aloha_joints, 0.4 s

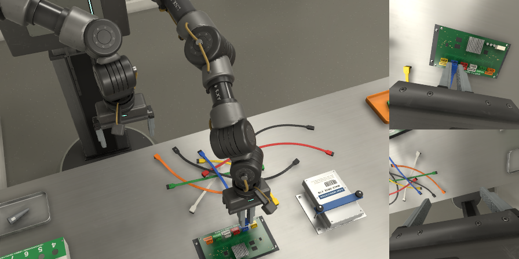R joints 124 -20 -128 74 -47 44 -170, 521 90 240, 0 0 -100, 0 -100 0, 110. L joints 88 14 -126 31 -55 24 -58, 742 339 57, 22 1 -98, 6 -100 1, 13. Torso joints 782. Camera 1162 69 1047, -59 18 -78, 29 96 0
[1.541, 0.248, -2.203, 0.538, -0.964, 0.419, -1.008, 0.12, 2.170, -0.346, -2.242, 1.295, -0.820, 0.763, -2.968, 1.00, 0.782]

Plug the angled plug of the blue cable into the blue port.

[1.510, 0.217, -2.239, 0.470, -0.939, 0.463, -1.008, 0.00, 2.170, -0.347, -2.242, 1.295, -0.820, 0.763, -2.967, 1.00, 0.782]
